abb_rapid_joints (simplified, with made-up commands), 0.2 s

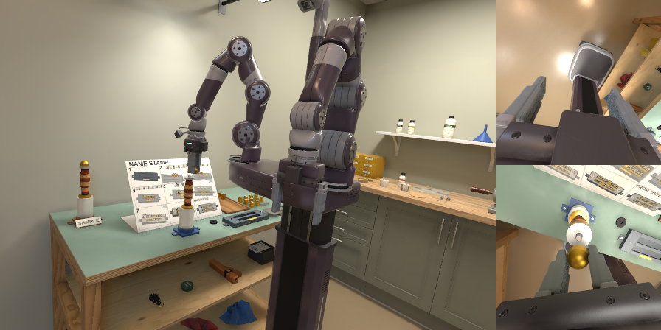R joints 44 -10 27 139 0 24 -164, 199 -321 1130, 0 0 -100, -87 -50 0, 31. L joints 11 -13 32 129 0 32 0, 275 232 1147, -1 0 -100, 20 -98 0, 94. Torso joints 865. Base. Camera 806 596 1363, -69 -70 -18, -72 69 10
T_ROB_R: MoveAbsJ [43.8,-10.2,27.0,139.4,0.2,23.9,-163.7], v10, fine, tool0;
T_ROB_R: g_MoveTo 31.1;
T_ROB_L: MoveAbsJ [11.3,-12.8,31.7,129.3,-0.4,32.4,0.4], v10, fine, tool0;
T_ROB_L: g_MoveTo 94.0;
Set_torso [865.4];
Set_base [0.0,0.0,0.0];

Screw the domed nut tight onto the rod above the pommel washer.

T_ROB_R: MoveAbsJ [45.4,-8.7,26.9,137.6,0.3,24.2,-165.3], v40, fine, tool0;
T_ROB_R: g_MoveTo 0.0;
Set_base [-0.2,0.0,0.0];
